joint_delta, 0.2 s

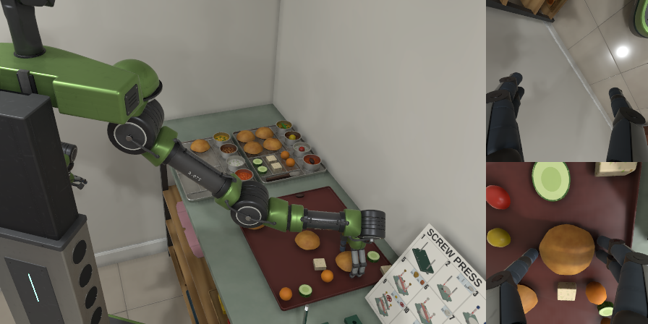R joints 80 45 44 39 -101 76, 257 -814 871, 0 0 -100, -89 -46 0, 90, tips 0 -54 146, 12 53 147, -12 52 146. L joints 9 -9 101 -10 -108 -14, 414 293 735, 37 7 -93, -93 11 -36, 126, tips 0 75 145, 12 -74 147, -12 -74 147. Torso joints 631. Base. Camera -820 -727 2002, 78 20 -59, 26 -96 3

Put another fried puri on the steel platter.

R500501497501502499501t500500500i500500499m500500500
